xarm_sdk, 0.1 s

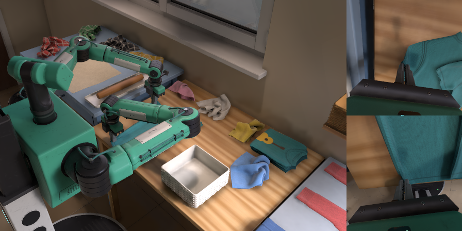R 361 104 36, -1 10 -100, 0 -100 -10, 4. L 672 169 60, -1 9 -100, 0 -100 -9, 4. Base. Camera -238 -954 1114, 53 57 -62, 73 -68 0
right.set_servo_cartesian([360.6, 103.5, 36.2, -174.4, 0.3, 0.3])
right.set_gripper_position(28)
left.set_servo_cartesian([672.3, 169.1, 59.8, -174.9, 0.4, -0.2])
left.set_gripper_position(28)
base.move(0.0, 0.0, 0.0)

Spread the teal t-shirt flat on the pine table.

right.set_servo_cartesian([360.6, 94.4, 47.4, -171.4, 0.2, 0.3])
right.set_gripper_position(48)
left.set_servo_cartesian([671.7, 148.8, 81.6, -171.9, 0.3, -0.2])
left.set_gripper_position(42)
